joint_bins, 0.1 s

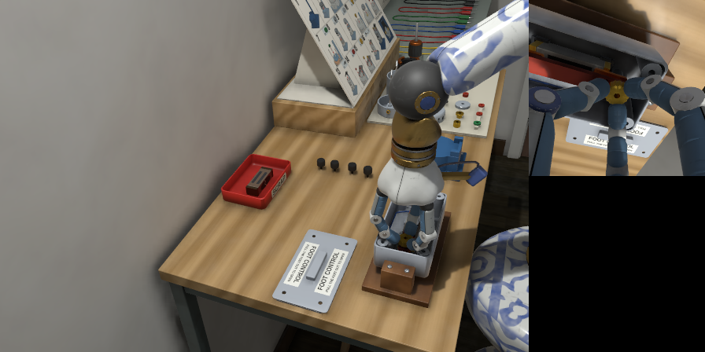R joints -13 -5 16 125 2 60 -50, 326 153 82, 0 0 -100, 20 98 0, 16, tips 0 -16 146, 14 8 145, -14 8 146. Torso joints 415. Base. Camera 235 748 638, 39 -71 -59, -90 -42 -10

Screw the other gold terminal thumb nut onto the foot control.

130 128 130 128 128 128 170 3 128 128 128 128 128 128 128 128 128 128 128 128 128
